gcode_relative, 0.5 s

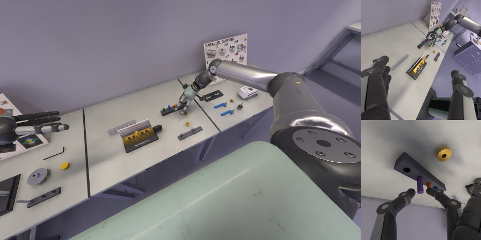R 629 -279 70, 32 47 -82, -81 58 2, 23, tips 0 -21 145, 23 102 129, 0 19 147, -23 102 129. L 510 247 308, 25 -81 -52, -78 -49 39, 126, tips 0 76 145, 23 -74 147, 0 -74 147, -23 -74 147. Base. Camera 120 -31 653, 52 -25 -82, -43 -90 0

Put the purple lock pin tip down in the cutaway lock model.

T1 G91 G1 X0.4 Y0.4 Z-0.7 A0.0 B0.0 C0.0 S12.4
T1 M100 (thumb) 0.0 4.9 -0.1
T1 M100 (middle) 0.0 -5.7 0.3
